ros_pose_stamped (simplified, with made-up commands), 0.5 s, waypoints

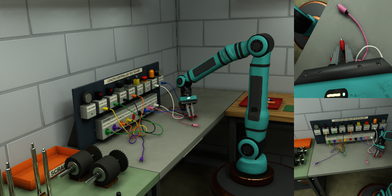R 430 88 32, -41 28 -87, 58 82 -1, 14. Camera -695 1761 668, 64 -72 -25, -75 -65 -5
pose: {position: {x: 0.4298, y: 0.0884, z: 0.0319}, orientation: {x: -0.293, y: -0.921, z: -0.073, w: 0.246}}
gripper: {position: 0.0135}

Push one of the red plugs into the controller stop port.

pose: {position: {x: 0.4149, y: 0.0930, z: 0.0204}, orientation: {x: -0.293, y: -0.920, z: -0.076, w: 0.249}}
gripper: {position: 0.0004}
